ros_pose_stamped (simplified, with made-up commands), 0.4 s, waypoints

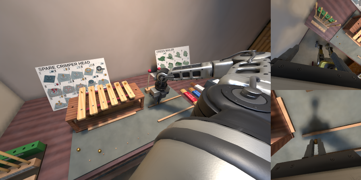R 283 -459 68, 0 0 -100, -38 -93 0, 13. L 371 291 454, 0 0 -100, 0 -100 0, 110. Base. Head -46 40. Camera 99 -61 521, 53 -55 -64, -72 -70 0
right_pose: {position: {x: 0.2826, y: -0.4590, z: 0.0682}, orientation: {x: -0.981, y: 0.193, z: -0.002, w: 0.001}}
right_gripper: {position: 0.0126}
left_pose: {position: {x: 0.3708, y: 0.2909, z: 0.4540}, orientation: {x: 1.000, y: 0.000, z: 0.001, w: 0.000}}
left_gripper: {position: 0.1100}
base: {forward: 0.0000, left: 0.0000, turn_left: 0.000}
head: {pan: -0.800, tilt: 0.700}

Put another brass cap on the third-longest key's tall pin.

right_pose: {position: {x: 0.3173, y: -0.4276, z: 0.1533}, orientation: {x: -0.981, y: 0.193, z: -0.001, w: 0.001}}
right_gripper: {position: 0.0000}
left_pose: {position: {x: 0.3709, y: 0.2910, z: 0.4539}, orientation: {x: 1.000, y: 0.000, z: 0.001, w: 0.000}}
base: {forward: -0.0002, left: -0.0001, turn_left: 0.000}
head: {pan: -0.798, tilt: 0.700}
